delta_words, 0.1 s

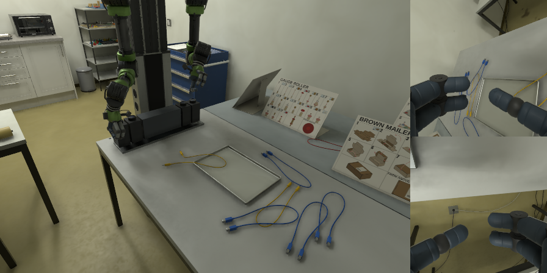R -407 609 972, 7 94 -32, 70 -28 -66, 21, tips 0 -20 129, 12 18 131, -12 19 131. L -24 398 1121, 7 39 -92, -49 82 31, 21, tips 0 20 129, 12 -18 130, -12 -18 130. Base. Camera 1479, 1 51 86, 100 -3 0

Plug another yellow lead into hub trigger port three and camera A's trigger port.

R down 1 near 1 close 1t500500500i500500500m500499500 L left 16 down 63 near 9 tipaway 13 ccw 18 open 1t500500500i500499500m500499500 B500500500
